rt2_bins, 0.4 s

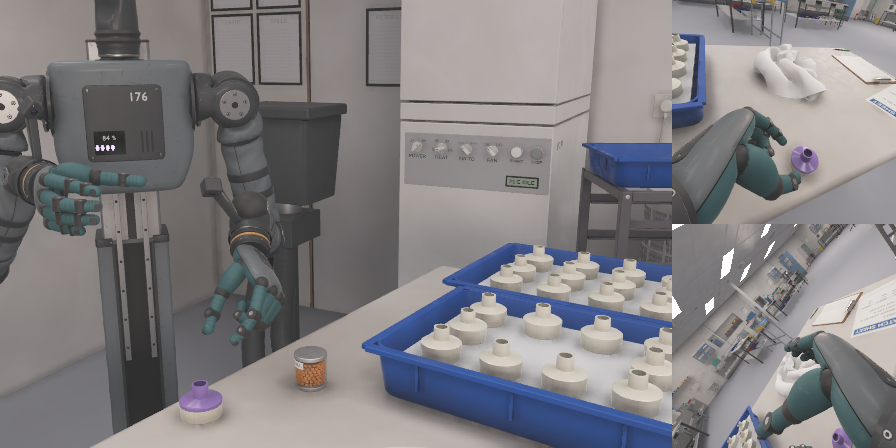R 426 -20 1042, 47 88 -5, 88 -47 2, 96, tips 15 -12 123, 21 106 124, 4 106 125, -13 107 122, -28 104 102. L 432 105 838, 37 -60 -71, -85 -52 1, 25, tips 15 -19 124, 15 -75 125, 6 -44 74, -10 -40 66, -22 -39 60. Camera 1330 -11 1200, -93 29 -23, 30 95 -1

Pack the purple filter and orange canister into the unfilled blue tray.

0 128 128 128 128 128 128 0 128 128 128 128 128 128 128 128 128 128 128 128 128 128 128 146 114 127 130 128 130 188 128 128 128 128 128 128 128 128 128 128 128 128 128 128 128
